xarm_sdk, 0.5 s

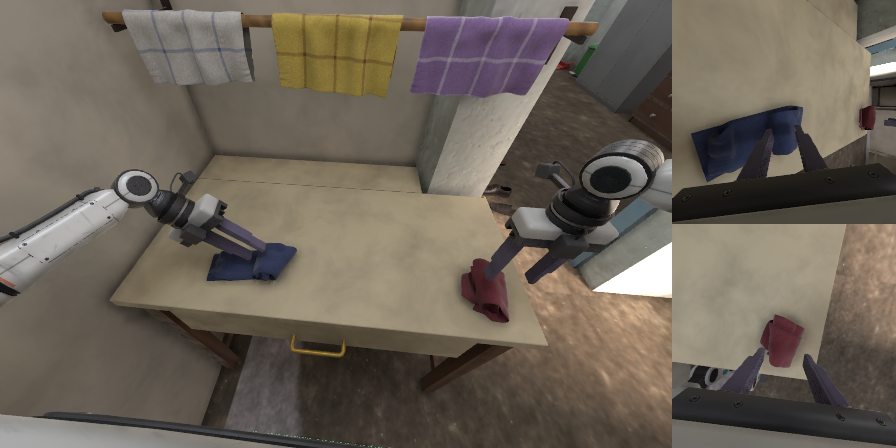R 443 -320 888, 0 1 -100, 0 -100 -1, 71. L 483 243 838, 10 -61 -78, 13 -77 62, 40. Base. Head 6 49. Camera 148 8 1340, 66 7 -75, 10 -100 0
right.set_servo_cartesian([443.5, -320.3, 887.7, -179.7, -0.1, -0.3])
right.set_gripper_position(469)
left.set_servo_cartesian([483.1, 242.8, 838.0, 141.5, -0.1, 9.5])
left.set_gripper_position(265)
base.move(0.0, 0.0, 0.0)
head.move(5.7, 48.7)

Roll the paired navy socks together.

left.set_servo_cartesian([480.4, 250.1, 852.7, 156.0, -1.0, 6.4])
left.set_gripper_position(285)
base.move(0.1, 0.0, 0.0)
